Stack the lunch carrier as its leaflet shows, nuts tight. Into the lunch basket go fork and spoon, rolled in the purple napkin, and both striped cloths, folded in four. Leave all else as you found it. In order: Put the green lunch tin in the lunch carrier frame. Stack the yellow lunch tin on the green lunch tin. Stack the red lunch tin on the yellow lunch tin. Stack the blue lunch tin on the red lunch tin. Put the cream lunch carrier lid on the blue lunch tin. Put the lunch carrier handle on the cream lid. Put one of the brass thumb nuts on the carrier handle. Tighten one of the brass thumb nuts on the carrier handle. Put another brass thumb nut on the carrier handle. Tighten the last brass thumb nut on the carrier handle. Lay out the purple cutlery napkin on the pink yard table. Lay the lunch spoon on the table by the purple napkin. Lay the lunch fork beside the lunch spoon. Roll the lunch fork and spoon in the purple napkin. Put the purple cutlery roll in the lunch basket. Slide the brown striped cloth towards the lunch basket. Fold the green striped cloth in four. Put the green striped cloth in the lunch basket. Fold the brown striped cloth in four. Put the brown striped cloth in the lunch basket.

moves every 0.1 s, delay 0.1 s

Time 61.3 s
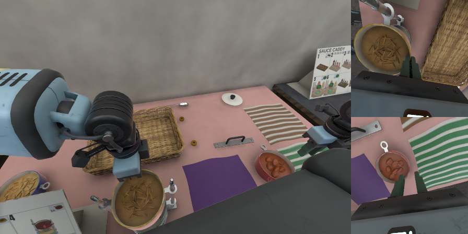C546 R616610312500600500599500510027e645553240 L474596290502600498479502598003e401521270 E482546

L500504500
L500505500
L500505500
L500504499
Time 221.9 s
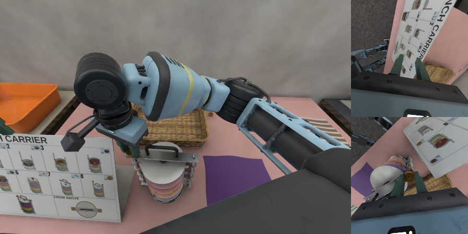C546 R469583299499600499410500543026e539555319 L407560293500600500494500600032e369512225 E482546

R500500500500510500500
R500500500500510500500
R500500500500511500500
R500500500500511500500
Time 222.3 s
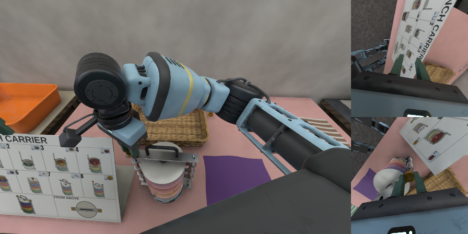C546 R469583299499600499417500556026e539555319 L407560293500600500494500600032e369512225 E482546

R500500501500511500500
R500500501500509500500
R500500501500507500500
R500500500500506500500
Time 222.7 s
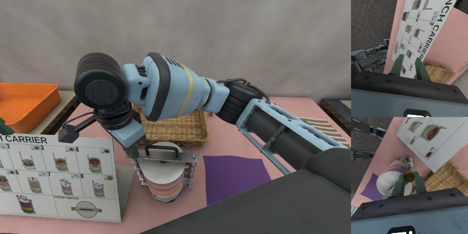C546 R469583299499600499425500566025e539555319 L407560293500600500494500600032e369512225 E482546

R500500500500505500500
R500500500500499500500
hold
hold
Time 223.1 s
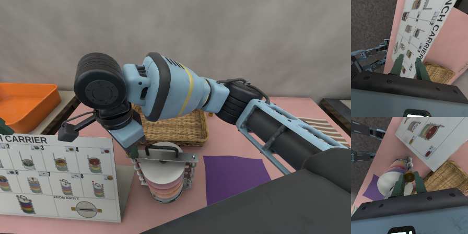C546 R469583299499600499427500568025e539556319 L407560293500600500494500600032e369512225 E482546

hold
hold
R500500500500499500517
hold
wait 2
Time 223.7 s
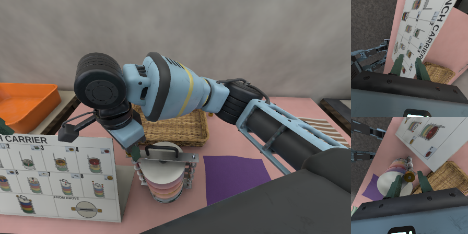C546 R469583299499600499426500567042e539556319 L407560293500600500494500600032e369512225 E482546

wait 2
R500500500500500500460
R500500500500500500460
R500500500500500500465
hold
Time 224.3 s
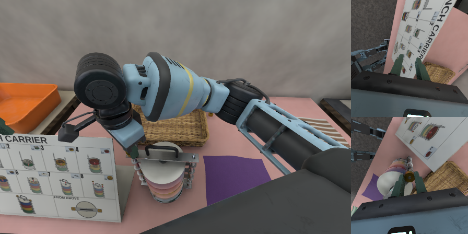C546 R469583299499600499426500567025e539556319 L407560293500600500494500600032e369512225 E482546

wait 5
R500500500500502500500
R500500500500508500500
R500500500500514500500
R500500500500516500500
R500500500500512500500
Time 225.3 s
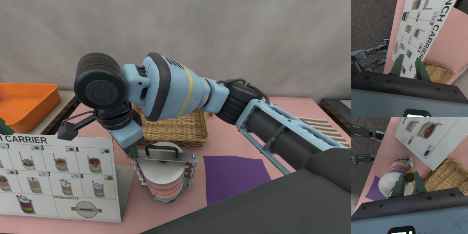C546 R469583299499600499432500574025e539556319 L407560293500600500494500600032e369512225 E482546

R500500500500509500500
R500500500500508500500
R500500500500508500500
R500500500500507500500
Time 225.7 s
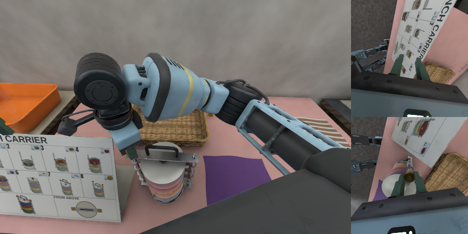C546 R469583299499600500442500582026e539556319 L407560293500600500494500600032e369512225 E482546

R500500500500507500500
R500500500500507500500
R500500500500507500500
R500500500499508500500
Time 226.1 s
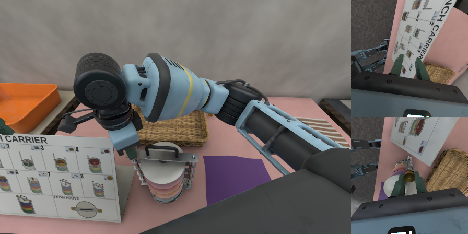C546 R469583299499600500449500586026e539556319 L407560293500600500494500600032e369512225 E482546

R500500500499512500500
R500500501500515500500
R500500500500516500500
R500500500500517500500
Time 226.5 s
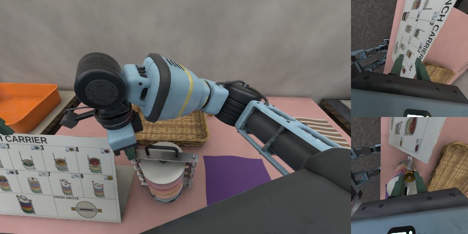C546 R469583299499600499462500593027e539557319 L407560293500600500494500600032e369512225 E482546

R500500500500517500500
R500500500500516500500
R500500500500515500500
R500500500499515499500
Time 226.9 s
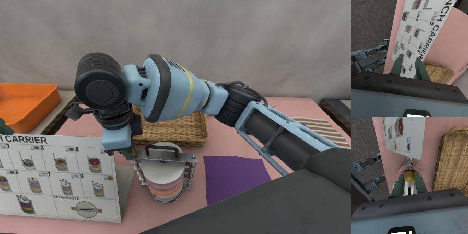C546 R469583299499600500486500599027e539558319 L407560293500600500494500600032e369512225 E482546

R500500500499515499500
R500500500500515500500
R500500500500515500500
R500500500500514500500
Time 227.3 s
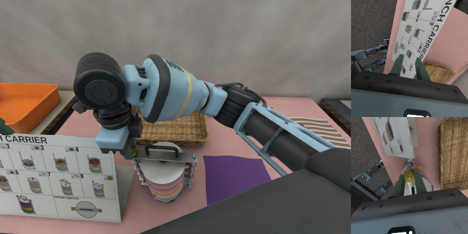C546 R469583299499600499508501600025e538558319 L407560293500600500494500600032e369512225 E482546

R500500500500509500500
hold
hold
R500500500499506500500
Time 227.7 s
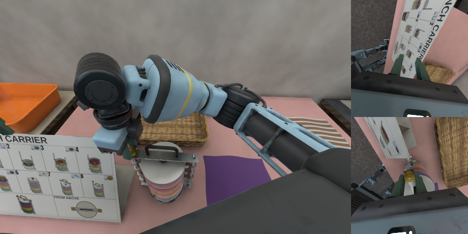C546 R469583299499600500520500598026e538559318 L407560293500600500494500600032e369512225 E482546

R500500500499518500500
R500500500500528500500
R500500500500532500500
R500500500499532500500
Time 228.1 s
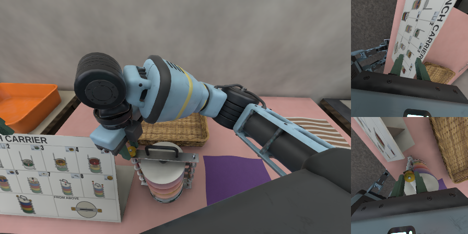C546 R469583299499600500541501591027e538559318 L407560293500600500494500600032e369512225 E482546

R500500500499522500500
R500500500500509500500
hold
hold
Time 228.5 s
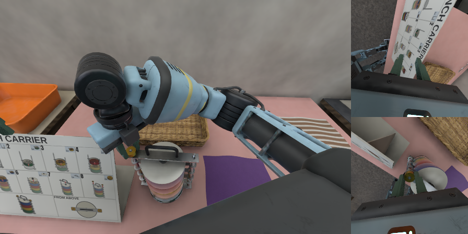C546 R469583299499600499568501574026e537561318 L407560293500600500494500600032e369512225 E482546

R500500500500499500514
hold
hold
hold
